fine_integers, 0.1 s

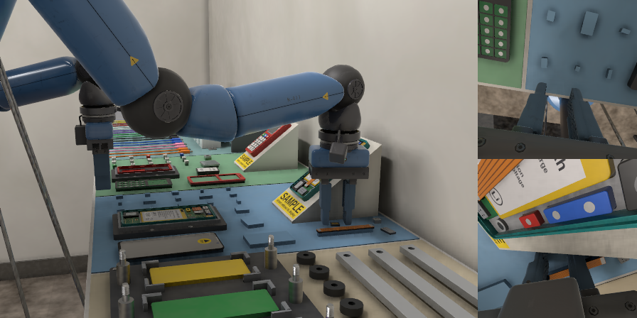R 584 -80 14, 0 0 -100, 97 -24 0, 28. L 187 162 39, 0 0 -100, 1 -100 0, 30. Base. Camera 224 -891 314, 22 95 -22, 97 -23 0
58360,-8022,1352,24718,19388,-38,2769,18660,16213,3899,31371,185,16,3000,0,0,0

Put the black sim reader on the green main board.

58381,-8013,650,24696,19410,-18,2769,18632,16209,3918,31372,185,16,3000,-4,17,4
